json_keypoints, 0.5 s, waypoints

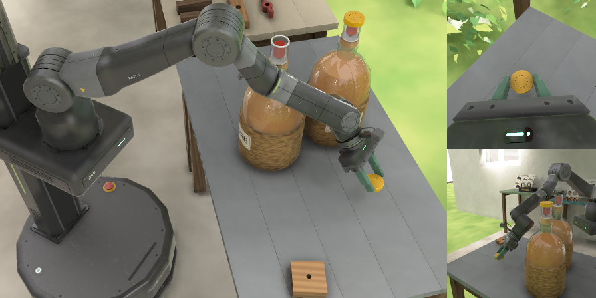R 818 276 84, 64 -7 -76, -10 -99 0, 49. Camera 861 -630 1171, -31 57 -76, 88 48 0
{"arm": {"points": [741.1, 284.4, 175.4, 821.8, 310.9, 83.8, 814.8, 241.8, 83.9]}}

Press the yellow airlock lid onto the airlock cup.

{"arm": {"points": [661.4, 301.0, 354.5, 743.7, 313.6, 263.1, 731.1, 255.4, 263.1]}}
